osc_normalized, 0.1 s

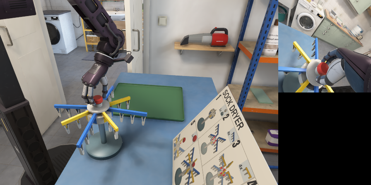R 25 -561 221, 0 0 -100, -100 0 0, 37, tips 12 14 104, 20 63 106, 5 64 106, -8 35 49, -18 34 44. Base. Camera -286 -998 556, 66 55 -52, 64 -77 -1

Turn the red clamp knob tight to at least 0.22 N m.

[0.001, -0.003, 0.000, 0.001, 0.000, 0.288, -0.03, 0.000, 0.000, 0.000, 0.000, 0.000, 0.000, 0.000, 0.000, 0.000, 0.000, 0.000, 0.000, -0.001, -0.004, 0.013, 0.000, 0.000, 0.000]
